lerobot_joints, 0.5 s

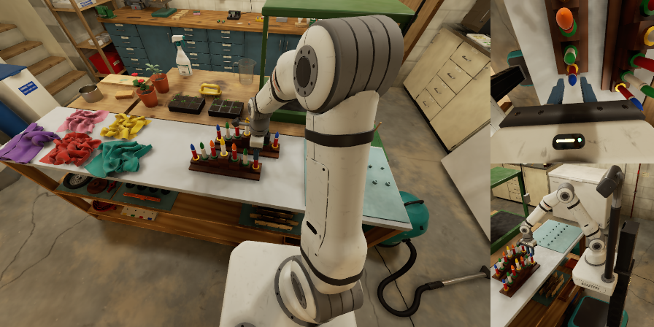R joints -21 24 113 0 43 -65, 505 169 134, 0 0 -100, 100 -7 0, 32. Torso joints 562. Base. Camera -1 159 707, 61 7 -79, 11 -99 0
{"j1.pos": -20.7, "j2.pos": 23.8, "j3.pos": 113.3, "j4.pos": 0.3, "j5.pos": 42.9, "j6.pos": -65.4, "grip.pos": 29, "t1.pos": 562.2, "forward.pos": 0.0, "left.pos": 0.0, "turn_left.pos": 0.0}

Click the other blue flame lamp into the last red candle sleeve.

{"j1.pos": -20.9, "j2.pos": 11.7, "j3.pos": 112.4, "j4.pos": 0.3, "j5.pos": 55.8, "j6.pos": -65.1, "grip.pos": 88, "t1.pos": 562.2, "forward.pos": 0.1, "left.pos": 0.0, "turn_left.pos": 0.0}
